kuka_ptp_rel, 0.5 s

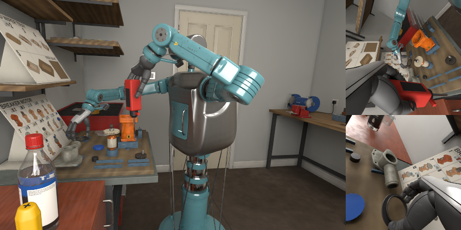R joints 84 28 -79 77 66 -55 18, 630 -104 77, 1 0 -100, 84 54 1, 56, tips 15 10 124, 22 82 125, 4 80 124. L joints 109 70 -67 111 110 -77 -37, 459 270 325, 35 8 -93, -23 97 0, 36, tips 16 -20 124, 21 -72 125, 4 -72 126. Torso joints 297. Base. Camera 644 979 392, -43 -88 -19, -90 43 3

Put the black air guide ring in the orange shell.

R: PTP_REL {A1 8.10, A2 5.42, A3 4.85, A4 13.30, A5 10.29, A6 -10.47, A7 -3.45}
R: GRIP(40.4)
R: SET_thumb({thumb_x 0.0, thumb_y 1.7, thumb_z 0.6})
R: SET_index({index_x -0.3, index_y -1.3, index_z 0.3})
R: SET_middle({middle_x -0.1, middle_y -1.7, middle_z 1.2})
L: GRIP(21.3)
